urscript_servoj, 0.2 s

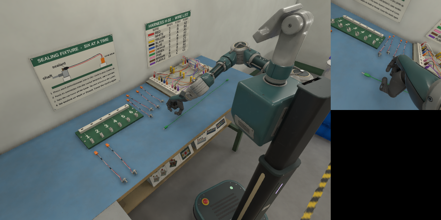R joints 90 5 -105 113 44 -66 109, 398 222 868, -11 26 -96, 95 32 -2, 8, tips 18 30 106, 18 64 108, 7 43 74, -10 40 66, -21 39 59. Torso joints 638. Base. Camera -334 630 1608, 68 -34 -65, -45 -89 -1
servoj([1.5720, 0.0925, -1.8376, 1.9705, 0.7637, -1.1451, 1.8995])
rq_move(233)
set_thumb([0.018, 0.030, 0.106])
set_index([0.018, 0.064, 0.108])
set_middle([0.007, 0.043, 0.074])
set_ring([-0.010, 0.040, 0.066])
set_little([-0.021, 0.039, 0.059])
set_torso([0.638])
set_base([0.000, 0.000, 0.0000])

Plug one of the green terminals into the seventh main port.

servoj([1.5145, 0.0561, -1.8566, 1.9349, 0.6927, -1.1391, 1.9309])
set_thumb([0.018, 0.031, 0.106])
set_base([0.000, 0.000, -0.0001])
